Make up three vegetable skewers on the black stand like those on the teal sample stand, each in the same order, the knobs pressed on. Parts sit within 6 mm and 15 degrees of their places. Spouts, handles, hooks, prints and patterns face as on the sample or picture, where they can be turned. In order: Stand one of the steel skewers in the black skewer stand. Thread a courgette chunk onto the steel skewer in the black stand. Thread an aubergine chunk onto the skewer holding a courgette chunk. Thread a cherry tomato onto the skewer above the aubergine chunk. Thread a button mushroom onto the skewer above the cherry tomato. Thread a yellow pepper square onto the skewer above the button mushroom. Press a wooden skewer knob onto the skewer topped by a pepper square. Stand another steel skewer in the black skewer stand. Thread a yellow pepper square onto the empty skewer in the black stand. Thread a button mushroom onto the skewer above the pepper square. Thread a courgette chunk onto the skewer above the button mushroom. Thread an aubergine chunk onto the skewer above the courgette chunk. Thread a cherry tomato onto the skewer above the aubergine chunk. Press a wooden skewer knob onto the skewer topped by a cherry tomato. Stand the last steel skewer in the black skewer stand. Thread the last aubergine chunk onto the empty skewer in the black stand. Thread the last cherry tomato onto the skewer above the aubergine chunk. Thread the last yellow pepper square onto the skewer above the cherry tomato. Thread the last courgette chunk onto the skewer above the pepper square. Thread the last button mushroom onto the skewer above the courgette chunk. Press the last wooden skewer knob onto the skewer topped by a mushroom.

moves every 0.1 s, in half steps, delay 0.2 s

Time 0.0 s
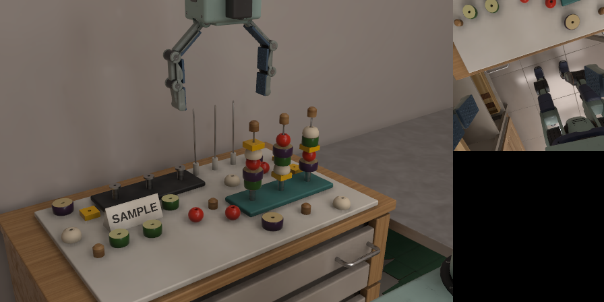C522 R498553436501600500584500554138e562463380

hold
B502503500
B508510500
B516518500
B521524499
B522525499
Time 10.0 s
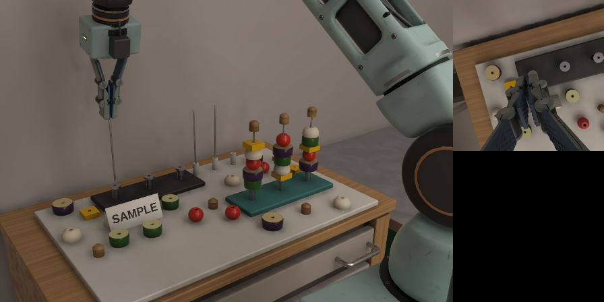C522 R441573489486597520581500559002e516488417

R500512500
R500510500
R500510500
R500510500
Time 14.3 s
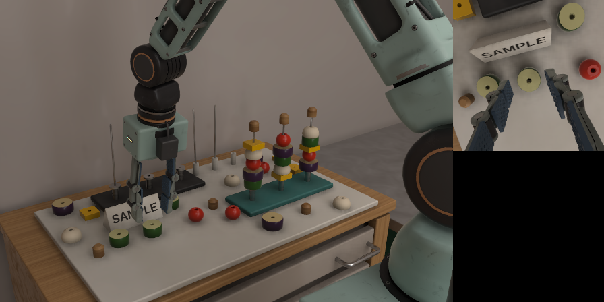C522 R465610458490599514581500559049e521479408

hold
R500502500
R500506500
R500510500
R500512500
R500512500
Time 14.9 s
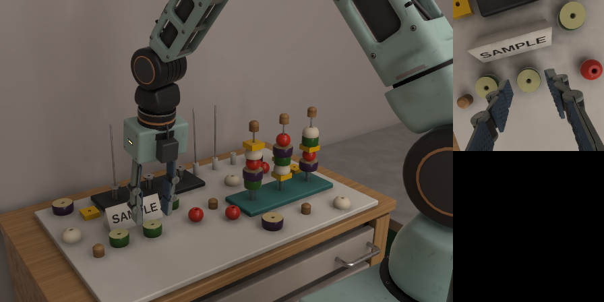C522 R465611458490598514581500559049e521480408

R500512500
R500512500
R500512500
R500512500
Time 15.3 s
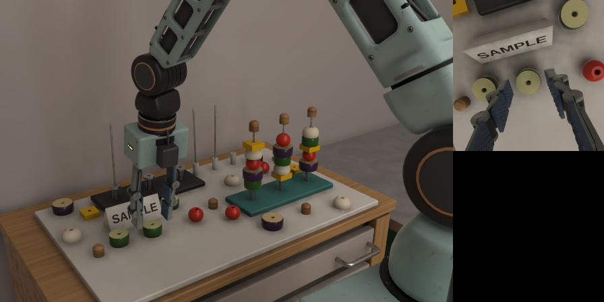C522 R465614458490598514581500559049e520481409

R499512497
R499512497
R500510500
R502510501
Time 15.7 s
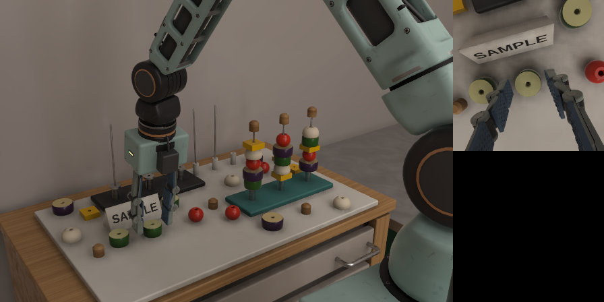C522 R465616458490599514581500559049e518482410

R500508500
R500506500
hold
hold
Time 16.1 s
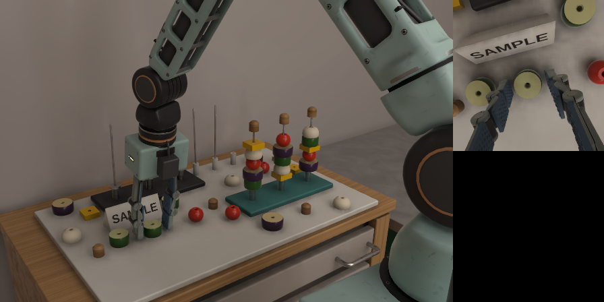C522 R465618458490599514581500559049e517483411

R500498500500500500482
hold
hold
hold
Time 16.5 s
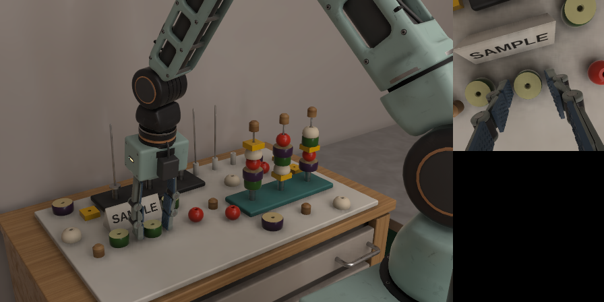C522 R465619458490599514581500559046e517484411

hold
hold
hold
R500500500500500500496
hold
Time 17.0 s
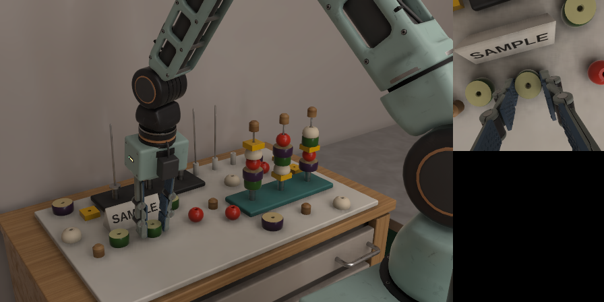C522 R465619458490599514581500559033e517483411

hold
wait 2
R500484500
R499466502
R497442505
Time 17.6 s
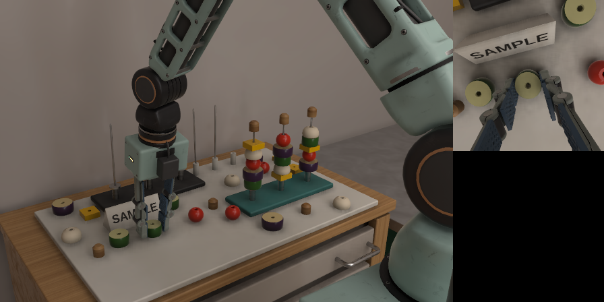C522 R465619458490599514581500559033e517483411

R491424513
R482410524
R475408532
R467410543
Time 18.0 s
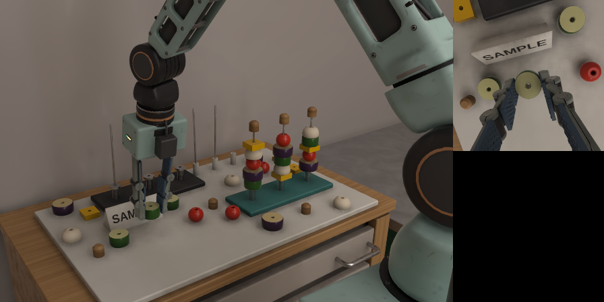C522 R464607459489598514581500559033e522479408

R463418550
R458426555
R456426560
R452430563
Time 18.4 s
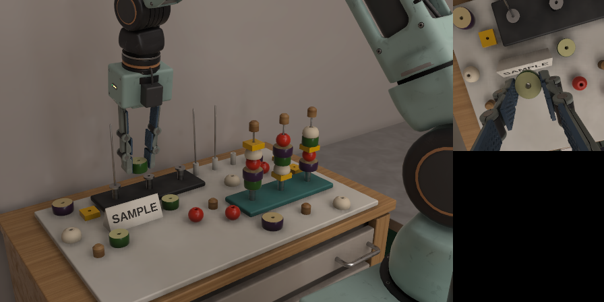C522 R458588468490599513581500559033e524478408

R453434561
R454440559
R458448555
R471468541
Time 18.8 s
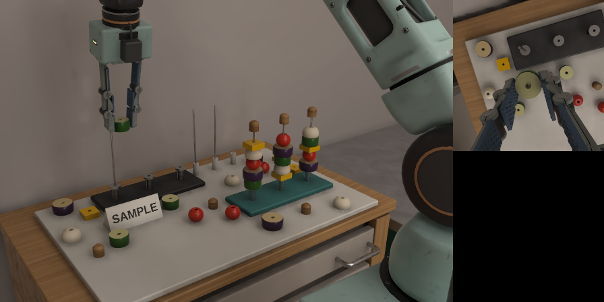C522 R448572481490599513581500559033e519484414

R480482528
R490494515
hold
hold
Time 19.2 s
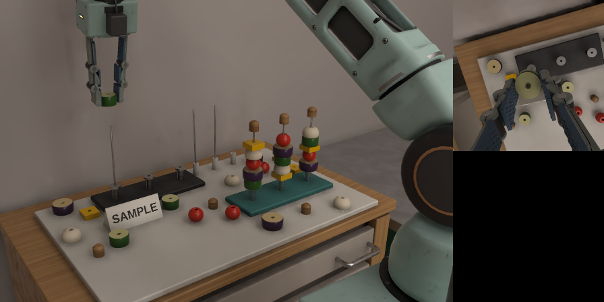C522 R441564490490599513581500559033e513494421

R500498500
R500500500
R502512496
R506524494
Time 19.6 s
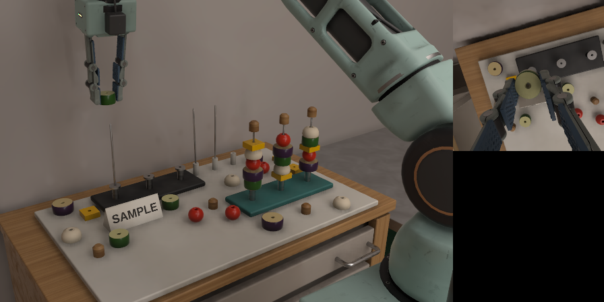C522 R441564491490599514581500559033e512494421

R507530492
R506530494
R504528497
R503524499
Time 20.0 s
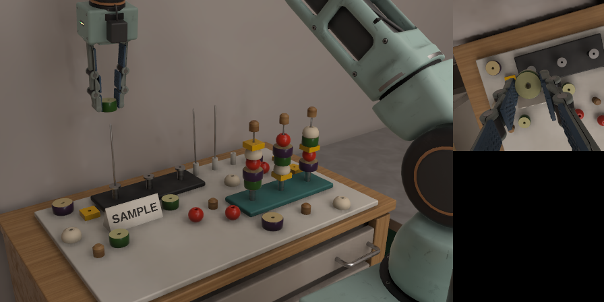C522 R442568490490599514581500559033e513493420

R502518501
R500516500
R500514500
R500514500500500500514
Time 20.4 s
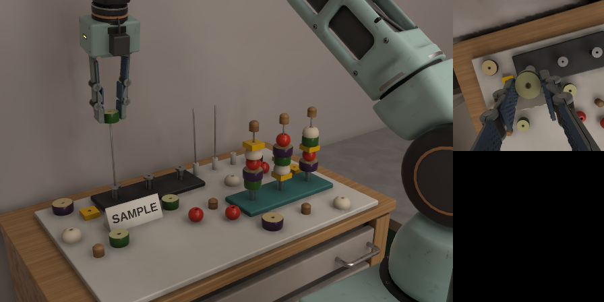C522 R442573489490599514581500559033e513493420

R500510500
hold
hold
R500496500
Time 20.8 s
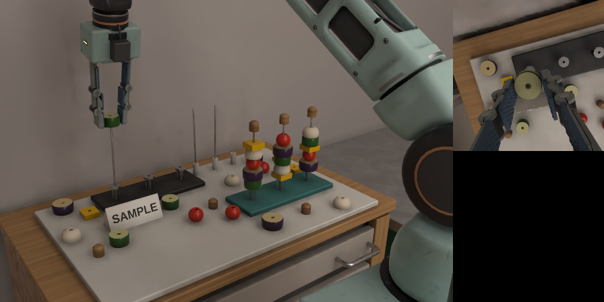C522 R442576489490599514581500559041e513493421

R500484500494500494500
R499472502489500491500
R498470504487500491500
R498474504489500491500
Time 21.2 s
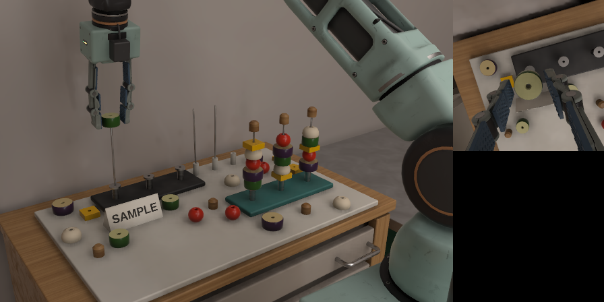C522 R442575489491599512581500559047e512495421

R499482502492500493500
hold
R501500498
R499500497500500500472
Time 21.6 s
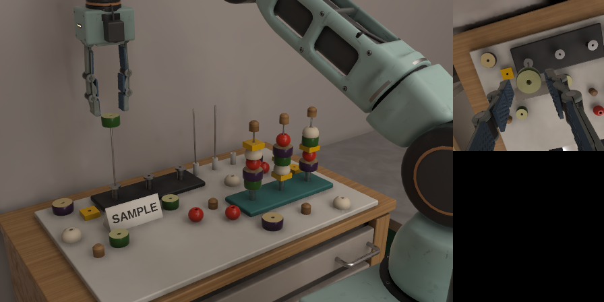C522 R442569490497600504581500559047e508505427

R498500499
hold
hold
hold
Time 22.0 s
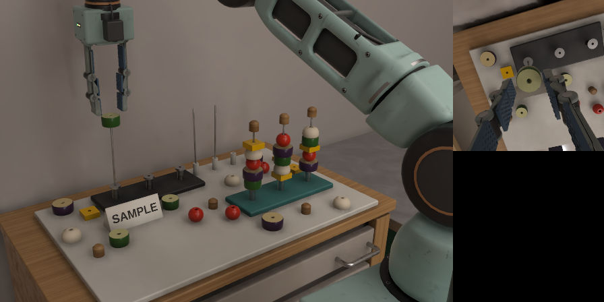C522 R442569490497600504581500559036e507505427

hold
R500502500
R500512500
R500526500
R500542500
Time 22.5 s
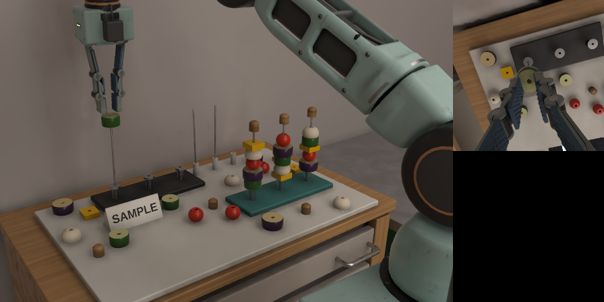C522 R442569490497600504581500559019e507505427

R501554498
R499570497
R498576499
R499576497
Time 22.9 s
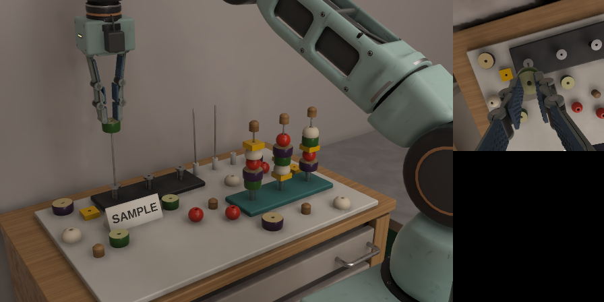C522 R442575490497600505581500559019e508504426

R501576498
R499576497
R499576497
R499576497
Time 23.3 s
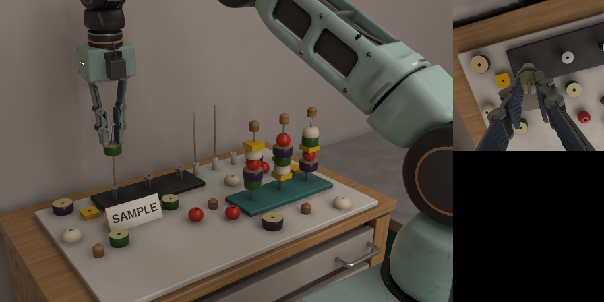C522 R442588489497600504581500559019e507506427

R501574498
R501562498
R501546498
R501530498
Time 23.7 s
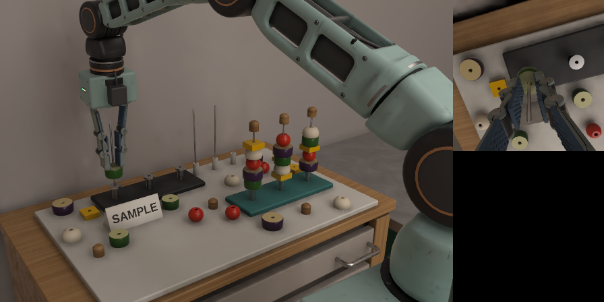C522 R441600489497600504581500559019e506509428

hold
hold
R503502499498500499536
R503482499
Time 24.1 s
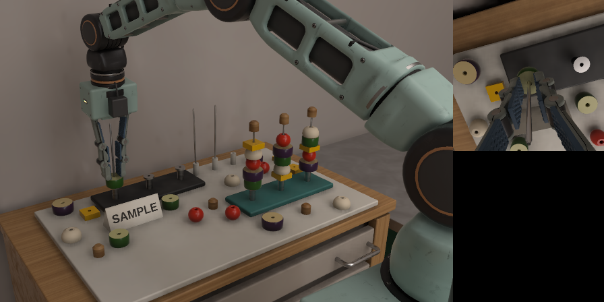C522 R441604489497600504581500559019e505510428

R500448500500500500500
R500418500
R500404500
R496402498
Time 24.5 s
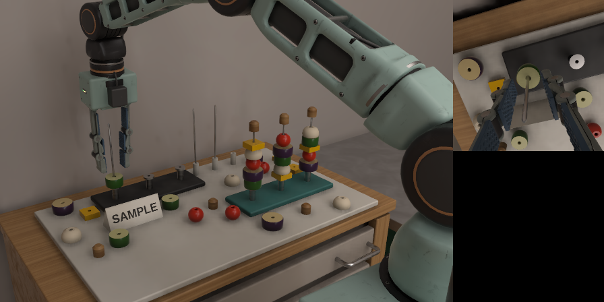C522 R441597489497600504581500559044e506508428

R482406492502498501500
R463420484504494502500
R438446475506492506500
R421478470508490507500
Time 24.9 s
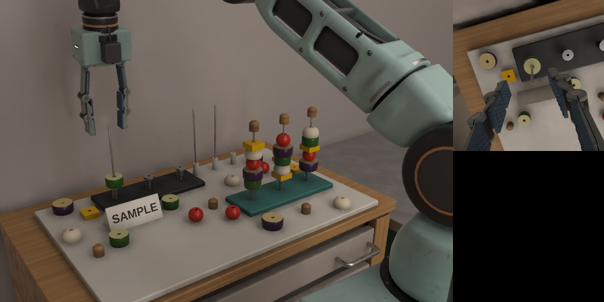C522 R439576488496600505580500560055e507504425

R422518471508492507500
R432552474508492507500
R452578483506494506500
R469592490
